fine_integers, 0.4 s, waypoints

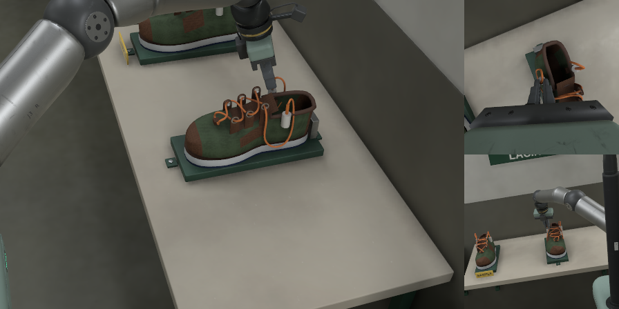R 692 372 151, 29 -8 -95, -27 -96 0, 5. Camera 235 -607 932, 27 68 -68, 95 -32 5
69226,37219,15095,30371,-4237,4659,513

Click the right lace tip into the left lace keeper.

69103,37208,13662,30372,-4238,4398,0
